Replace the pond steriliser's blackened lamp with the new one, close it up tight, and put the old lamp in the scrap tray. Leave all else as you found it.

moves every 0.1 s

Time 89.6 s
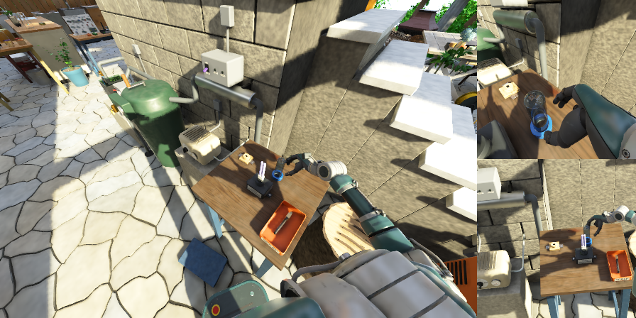C549 R561657371444582514523500597056t515511624i523582626m506582625r490540566l478539559e602615259

R479513501
R481512500
R489507499
R496502499
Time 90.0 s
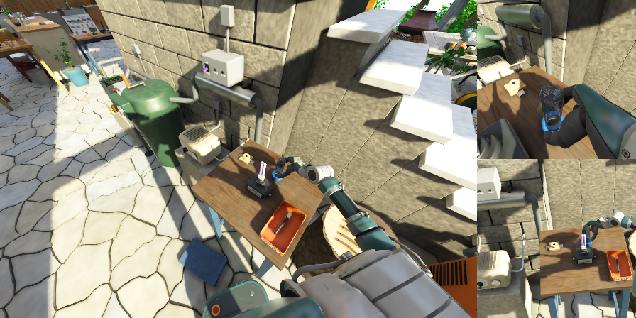C549 R554662371445582514523500597056t515511624i523582626m506582625r490540566l478539559e597619260

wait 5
R500499498
hold
hold
hold
Rt500505500i500496500m500495500
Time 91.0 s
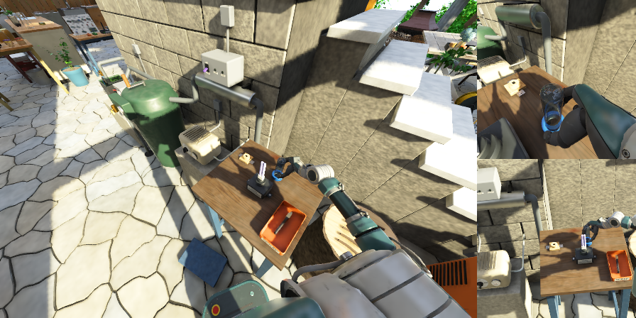C549 R554662371444582514523500597056t515511624i523582626m506582625r490540566l478539559e597619260

hold
Rt500505500i500495500m500495500
Rt500504500i500495500m500495500
Rt500504500i500494500m500495500
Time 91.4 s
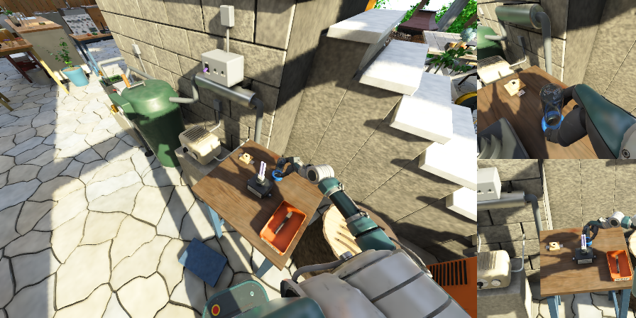C549 R554662371444582514523500597045t515517624i523577626m506576625r490540566l478539559e597619260

Rt500504500i500494500m500495500
Rt500504500i500494500m500495500
Rt500504500i500494500m500495500
Rt500504500i500498500m500495500
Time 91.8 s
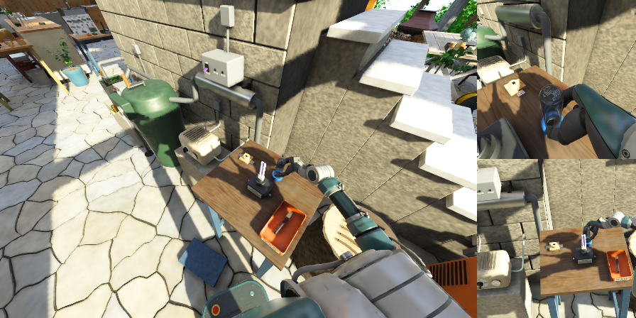C549 R554662371444582514523500597035t515520625i523570626m506569625r490540566l478539559e597619260

Rt500501500i500497499m500499500
Rt501507499i500495499m500498499r500500499
Rt501514497i499492498m500495498r500500497l501500497
Rt501519495i499490497m500492497
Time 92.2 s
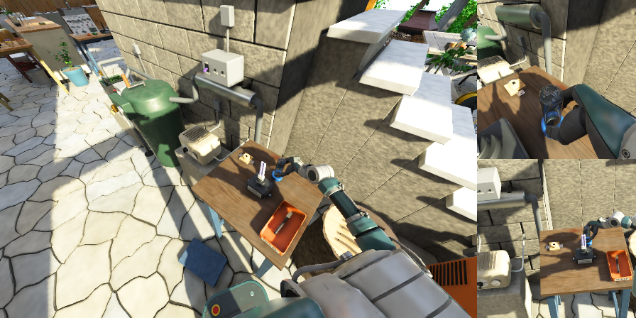C549 R554662371444582514523500597033t515521624i524569626m506568625r490540565l479539559e597619260

Rr500500497
R499496499t502518496i499489497m500492497r500500497l501501498
R499491499r500500497l501501498
R499481499500499500500r500500497l500500498
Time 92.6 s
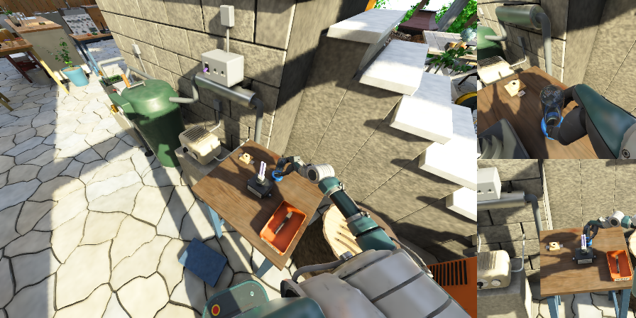C549 R554661371445582514523500597032t514522624i524569625m506568625r490540561l479540555e597619260

R499468499r500500497l500500498
R497457498500496500500
R493450496500488500500r500501498l500501498
R488449494500479499500
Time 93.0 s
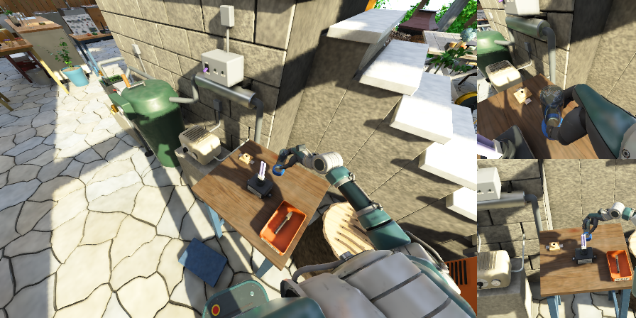C549 R553644371444582509515500599032t514522624i524569625m506568625r490540558l479540553e603612263

R484450493500470499500
R482452492501466499500t503518496i498489498r499501499l500501499
R482453492501466500500
R482458491501466500500
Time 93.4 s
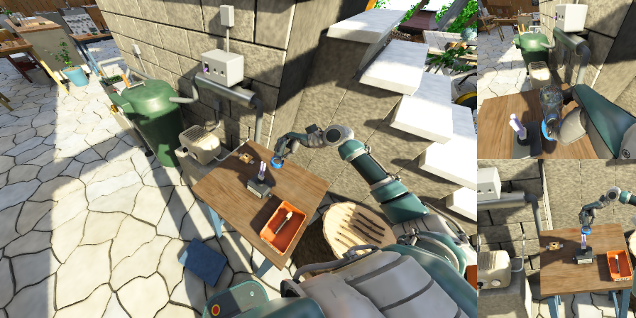C549 R546623367447583483469499595032t515522624i524569626m506568625r490541557l478541551e608599276

R482464491501465499500r500501499
R481471491501465499500
R480477491501465500500
R479484491501465500500
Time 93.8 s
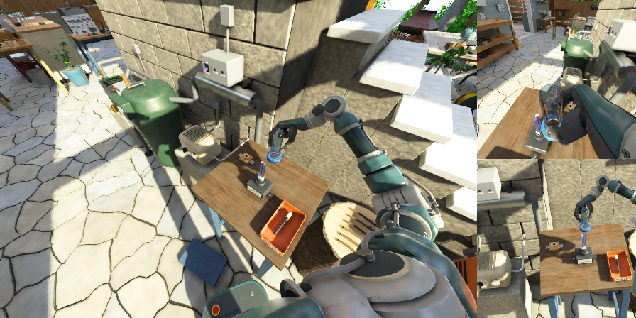C549 R538610362463584460425498566032t515522624i524569626m506568625r490542556l478542551e600595293

R479490490501465499500
R479494489501465499500
R479496489501465499500e469489533
R482498490500470499500e477484526
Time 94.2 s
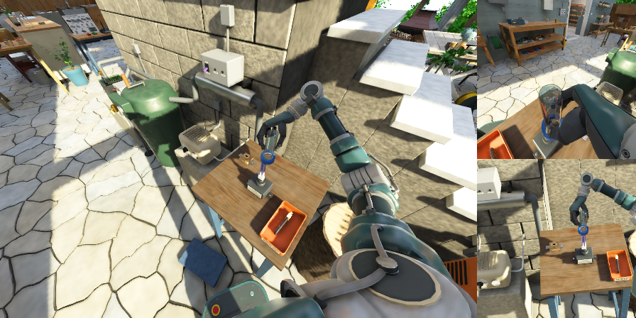C549 R530607358490585448402499518032t515522624i524569626m506568625r490542556l478542551e586593308

R487498492500478499500e485484518
R492498494500487500500e491489511
R496499497500495500500
R499500498
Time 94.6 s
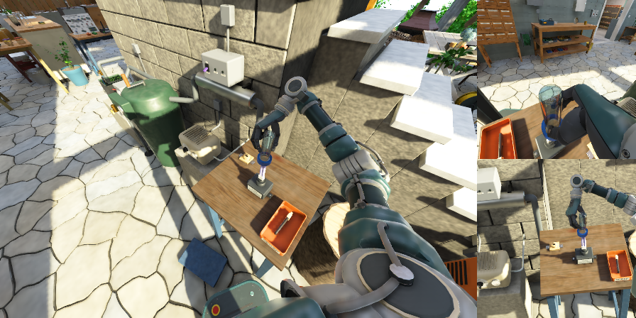C549 R527607356502585447400500495032t515522624i524569626m506568625r490542556l478542551e582588313

hold
hold
hold
R499502498
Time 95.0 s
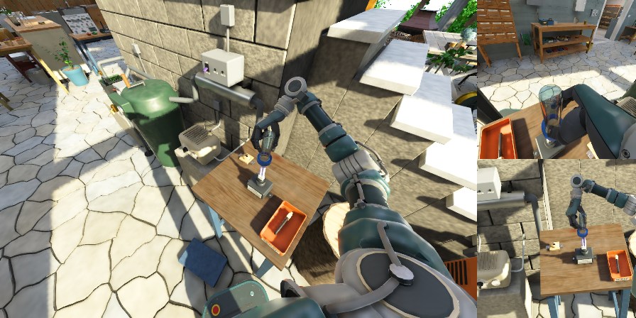C549 R527607356502585447400500496032t515522624i524569626m506568625r490542556l478542551e582588313

R500506497e504498499
R500515497e506497498
R500523498e503502497
R500529498
